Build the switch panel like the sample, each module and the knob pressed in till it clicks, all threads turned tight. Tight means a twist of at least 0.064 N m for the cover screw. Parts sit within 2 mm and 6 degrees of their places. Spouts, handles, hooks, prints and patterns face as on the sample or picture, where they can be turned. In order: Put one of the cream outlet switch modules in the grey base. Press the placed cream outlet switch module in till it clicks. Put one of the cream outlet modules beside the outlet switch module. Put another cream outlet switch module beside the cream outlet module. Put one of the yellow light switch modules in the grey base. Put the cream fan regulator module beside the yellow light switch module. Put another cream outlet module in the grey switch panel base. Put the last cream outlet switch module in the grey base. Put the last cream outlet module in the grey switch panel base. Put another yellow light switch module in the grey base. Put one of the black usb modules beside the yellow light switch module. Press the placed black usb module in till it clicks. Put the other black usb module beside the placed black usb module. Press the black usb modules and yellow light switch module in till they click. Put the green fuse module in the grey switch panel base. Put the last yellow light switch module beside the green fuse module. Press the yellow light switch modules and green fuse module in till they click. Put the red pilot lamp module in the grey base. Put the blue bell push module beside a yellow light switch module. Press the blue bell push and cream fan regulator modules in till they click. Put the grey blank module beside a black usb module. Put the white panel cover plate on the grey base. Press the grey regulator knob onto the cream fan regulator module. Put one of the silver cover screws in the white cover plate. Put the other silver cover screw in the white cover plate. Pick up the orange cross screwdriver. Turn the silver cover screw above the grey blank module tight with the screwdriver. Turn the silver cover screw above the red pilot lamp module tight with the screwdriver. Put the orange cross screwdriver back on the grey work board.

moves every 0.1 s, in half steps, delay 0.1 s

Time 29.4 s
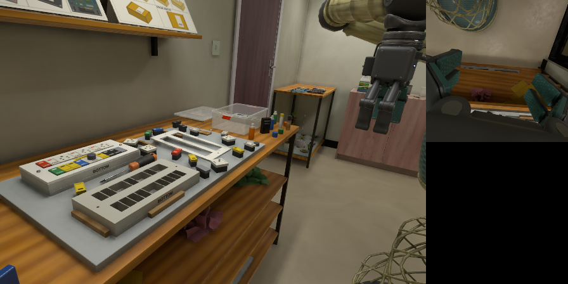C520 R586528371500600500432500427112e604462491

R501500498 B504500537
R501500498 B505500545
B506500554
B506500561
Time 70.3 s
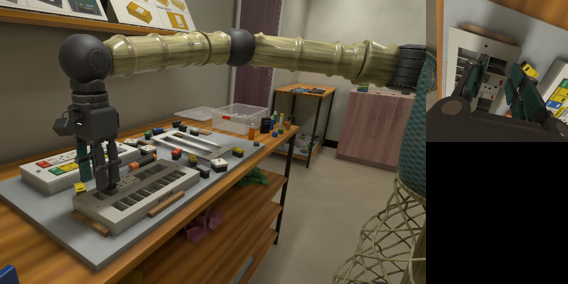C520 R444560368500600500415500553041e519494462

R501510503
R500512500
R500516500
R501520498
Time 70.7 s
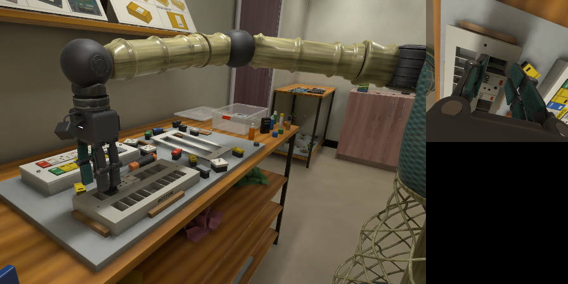C520 R444563369500600500415500553041e519495463

hold
R502506501
hold
hold
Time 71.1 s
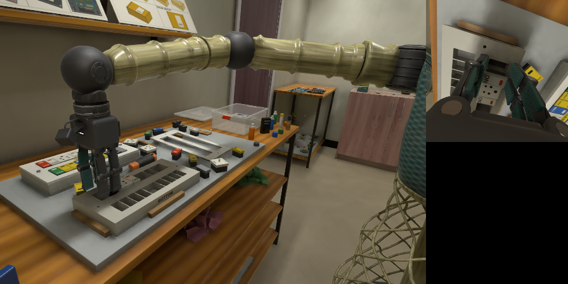C520 R444565369500600500415500553041e519496463

R500514500
R500524500
R502532501
R502532501
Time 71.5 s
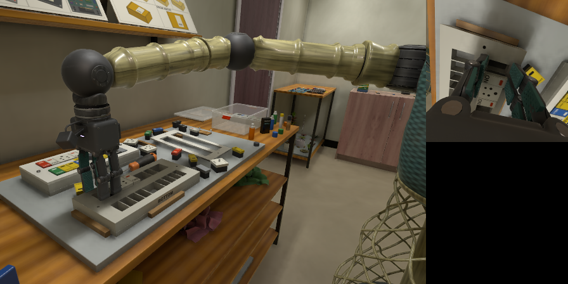C520 R444567369500600500415500553041e519497462

R502532501
hold
hold
R499512502
R499502502500500500510
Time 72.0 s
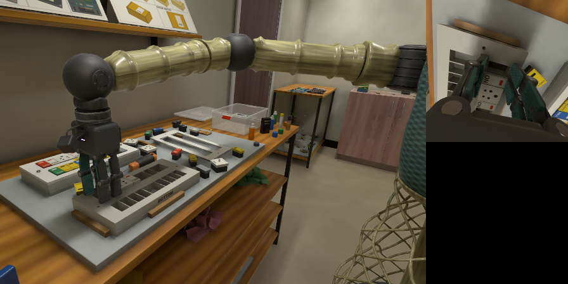C520 R444568369500600500415500553041e519498462

R499498502500500500507
hold
hold
R501496498
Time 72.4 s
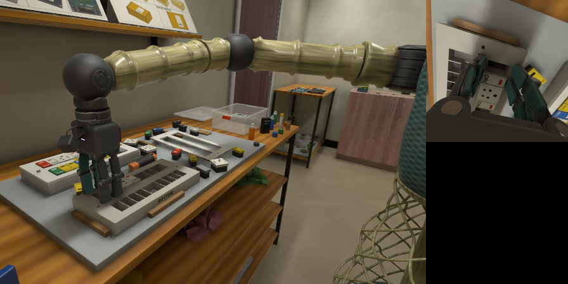C520 R444568369500600500415500553048e519498463

R501488498
R502478501500498500483
R506480506500494500500
R513488517500488500500
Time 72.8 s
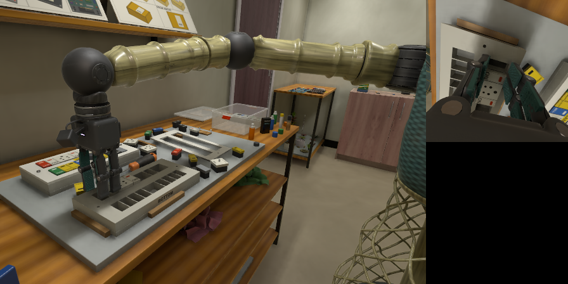C520 R444565369500600500415500552030e519496463

R526496534500480500500e509502549
R539498552500474500500
R551500568500472500500
R558498579501472498500
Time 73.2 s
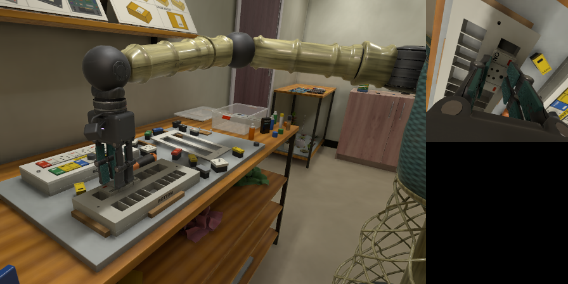C520 R451565378499600500407499538031e521496473

R561498582501472498500
R560498584499472497500
R560500584499472497500e538504593
R562500585501472498500e546506596
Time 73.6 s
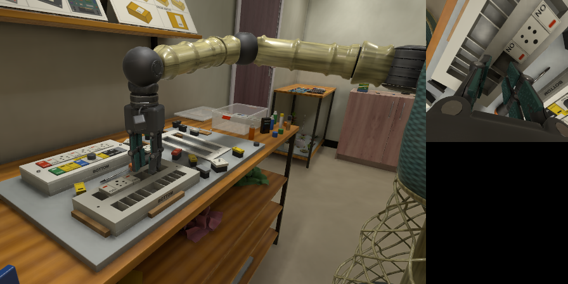C520 R464564396499600500402499517031e528494495

R563500583501470498500e547504590
R563500583501470498500e551504587
R561498582501472498500
R558500579501472498500
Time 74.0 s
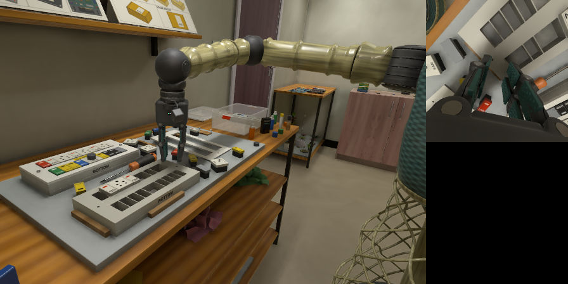C520 R477564415499600500400499495031e538495515

R549502567501472498500
R539504552501472498500
R526508534501478498500
R514508520501484498500
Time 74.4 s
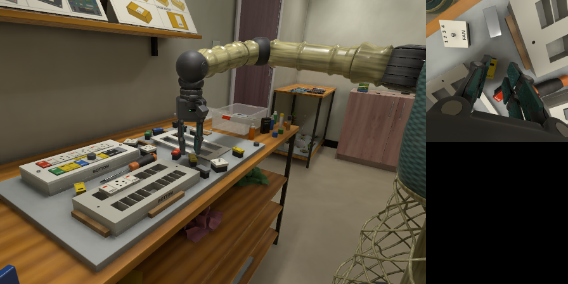C520 R487565428499600499403499475031e549495530

R508506507
hold
hold
hold
hold
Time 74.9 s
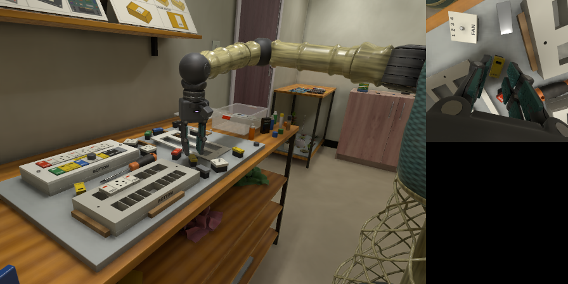C520 R488566430500600500405500470031e551496533

hold
hold
R499500497
hold
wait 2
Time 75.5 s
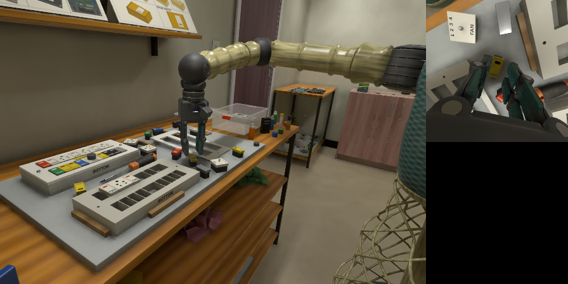C520 R488566430500600500405500470031e551496532

R504504501
R503512503
R503518503
R502520501
R501516498
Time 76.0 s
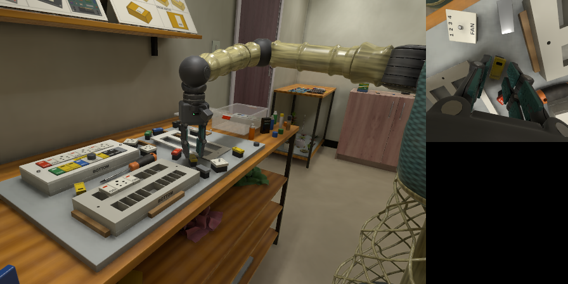C520 R489569430500600500405500470031e551497533

R501510498
hold
hold
R500500500500500500479
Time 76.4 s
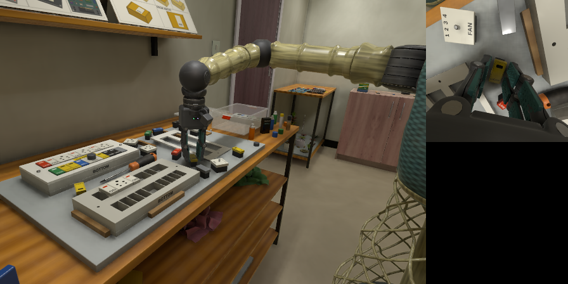C520 R489571430500600500405500470031e551497532

hold
hold
hold
hold
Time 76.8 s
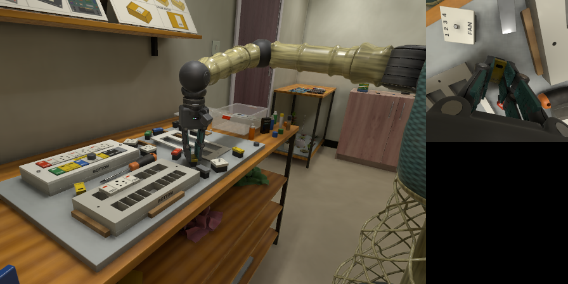C520 R488572430500600500405500470020e551497532

hold
R501488498e500504500
R501478498500506500500
R503482499500534500500
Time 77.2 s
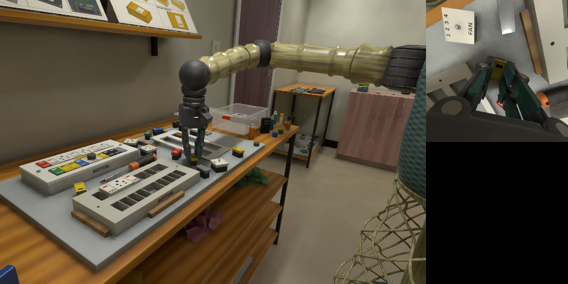C520 R488570430500600500404500470019e551498533

R501492498502564501500
R500498500502586501500
R498500499500598500500e500500500
R500500500500602500500
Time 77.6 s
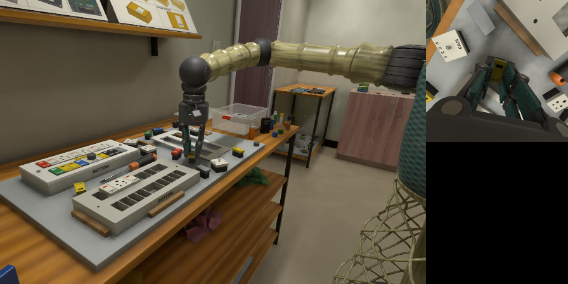C520 R489568430500600500402500522019e551496532

R503500499500602500500e500504500
R501498498502594501500
R501498498502584501500
R498478493499560502500
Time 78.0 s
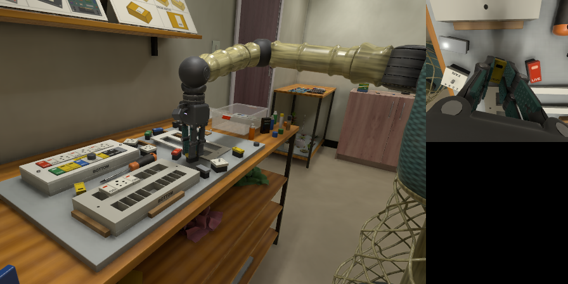C520 R489569430500600500442500582019e551497532

R496458486499534502500
R493454472500528500500e484486480
R488464456501534498500e473490468
R481480443500536500500e463494454
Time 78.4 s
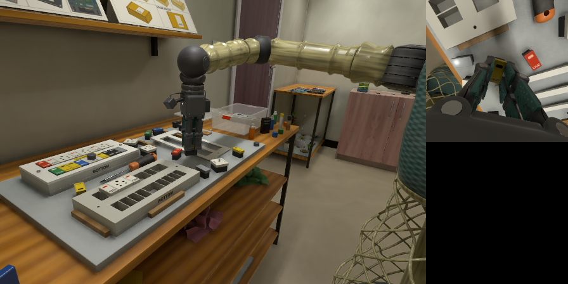C520 R487561426500600500470500595019e550494530

R476492433502538501500
R478498427500538500500
R476500426499538502500
R476500428499536502500
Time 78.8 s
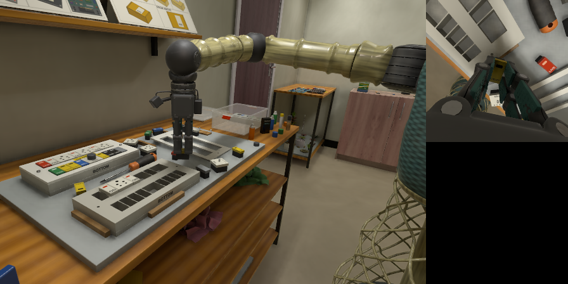C520 R482559411501600500498500600019e541492519

R478500429499536502500
R478500429500538500500e466498438
R479500432500538500500e468502438
R483498439499538502500e474504447
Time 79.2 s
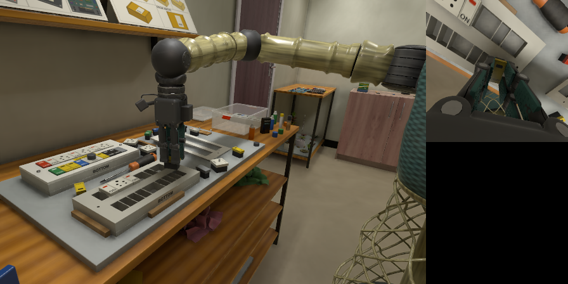C520 R477559396501600500527500596019e533491505

R485498451501536503500
R490504467500530500500
R494508481500524500500
R497508490499514502500
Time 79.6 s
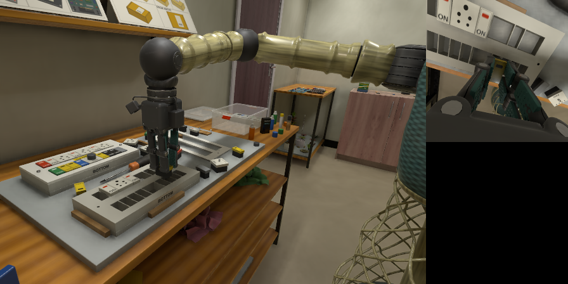C520 R474560386501600500550499587019e528491495

hold
hold
R502498501
hold
hold
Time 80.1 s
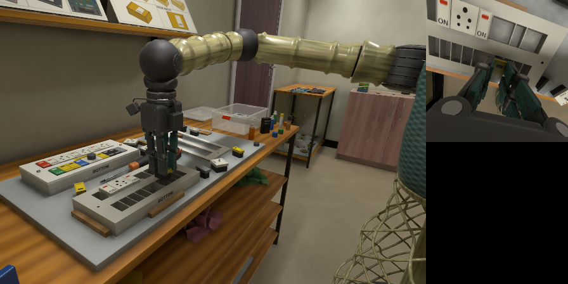C520 R474561386500600500553500585019e527492494

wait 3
R500504500
R501508498
R501512498
R501512498
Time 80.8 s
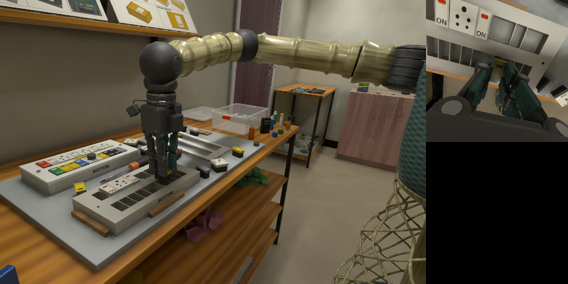C520 R474562386500600500553500585019e527492494

R503516499
R502518501
R500512500
hold
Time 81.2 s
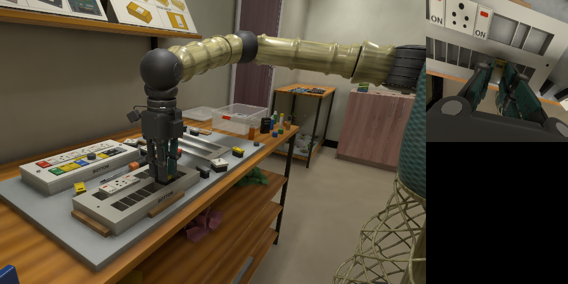C520 R474565385500600500553501585019e527493493

hold
R502514501
R502526501
R502534501
R501532503
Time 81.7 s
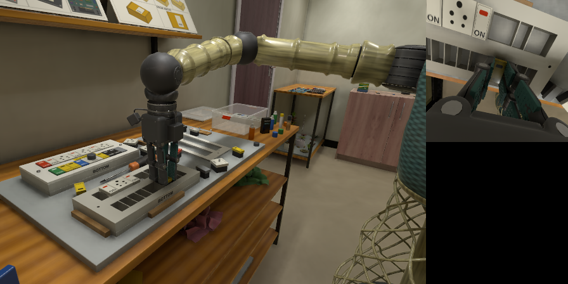C520 R474567385499600500553501585019e527494493

R501530503
hold
hold
R500512500
R500500500503500499510
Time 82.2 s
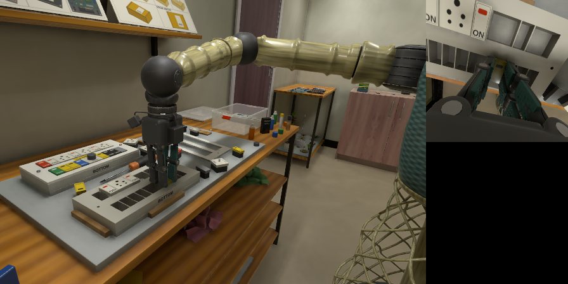C520 R474568385499600499553501585019e527495493

R500498500503500499507
hold
R502496501500500500500
R502496501
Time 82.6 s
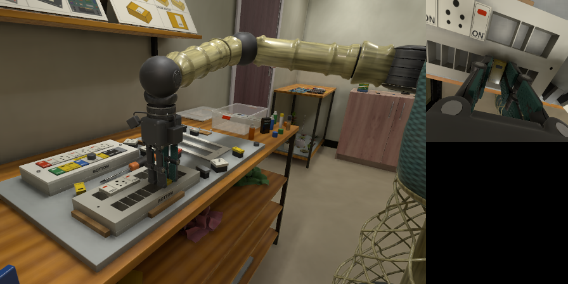C520 R474568386500600500553500585027e527494493

R500488500
R500478500500502500526
R507480504500506500500e505496510
R516490516500510500500e508500520
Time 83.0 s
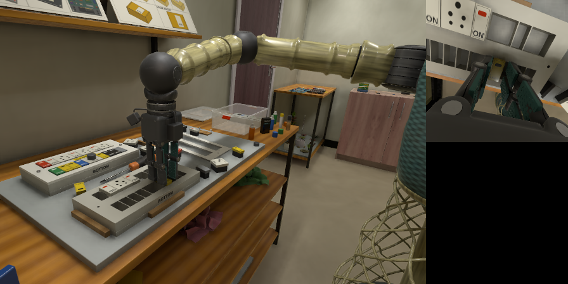C520 R474566386500600500554500584029e527493493

R529498533500514500500e516504539
R541498548500520500500
R555500561500522500500
R563498570500522500500
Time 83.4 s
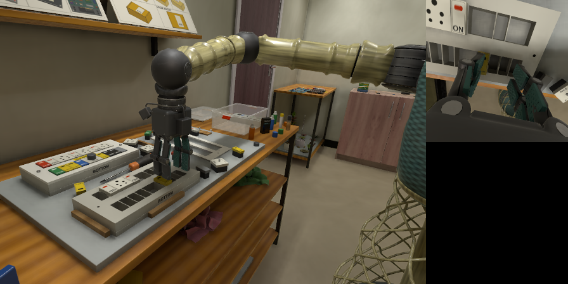C520 R480565393500600500563500578053e531493502

R568500574501524498500
R569500576501524498500
R567500576501522498500e554508578
R565498571501522498500e555510574
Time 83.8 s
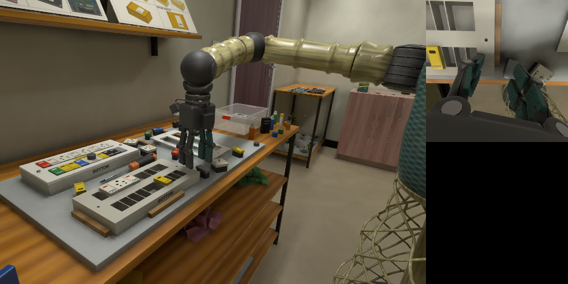C520 R494565409499600499576501566053e541492519

R555502561501522498500
R541504546501522498500
R528506531503518499500
R517508518503512499500
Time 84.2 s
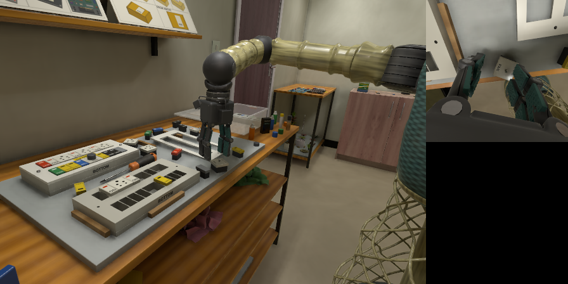C520 R506565422500600499585501552053e552494533

R508506507501506498500
hold
hold
hold
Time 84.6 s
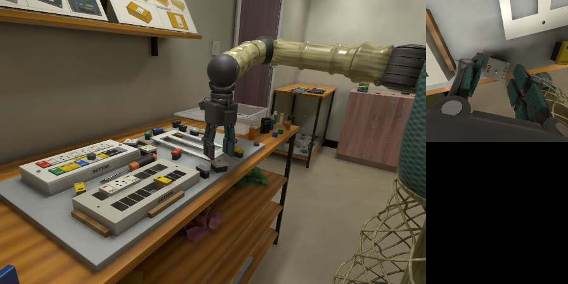C520 R508566425500600500588500547053e554494535

R503506499
R503514499
R502518501
R500520500
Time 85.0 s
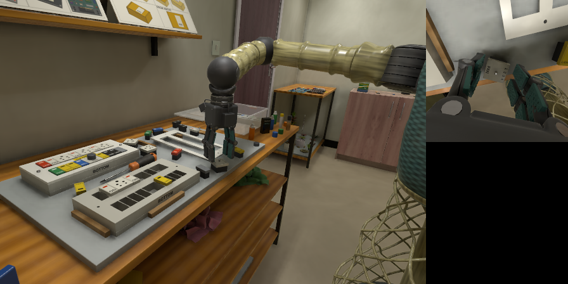C520 R509568425500600500588500547053e554495535

R501516498
R501510498
hold
R502502501
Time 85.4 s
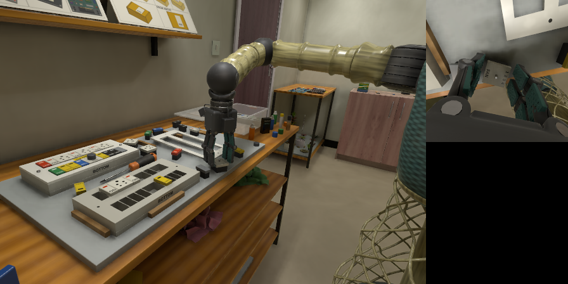C520 R508571425501600500588500547053e554496535

R500500500499502502479
hold
R501498498500500500500
hold
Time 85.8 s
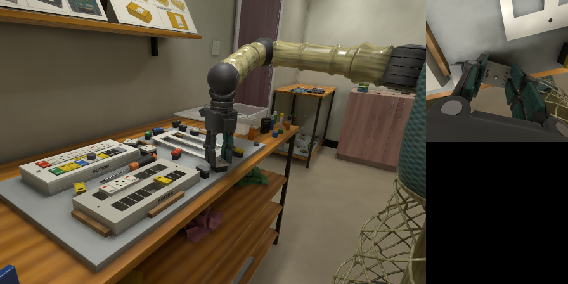C520 R508571425500600500589500546041e554496535

hold
hold
R500488500
R500478500500494500500
R501482498500466500500e500502500
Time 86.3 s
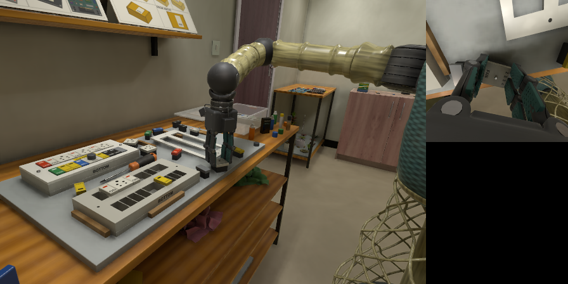C520 R508571425500600500589500546041e554496535

R501494498500436500500
R500500500500414500500
R502500501500404500500
R503498499500408500500e500500500
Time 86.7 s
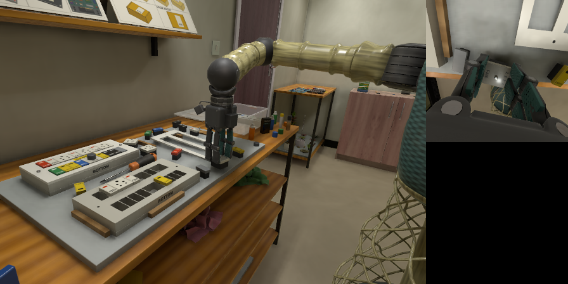C520 R508569425500600500561500579041e554495536

R501496498500420500500
R494478494500444500500
R488458485500466500500
R480454472500472500500
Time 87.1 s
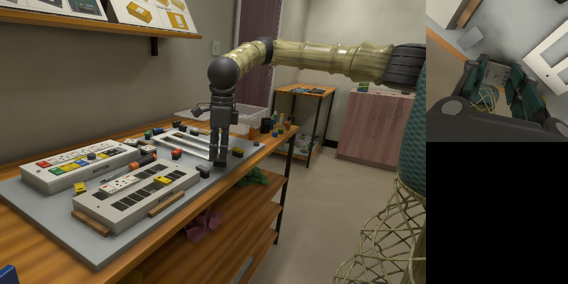C520 R508567424500600500507500600041e554494535

R469466460500470500500e469488462
R457482447501466498500e457494447
R449494440500464500500e451500439
R446498435500466500500
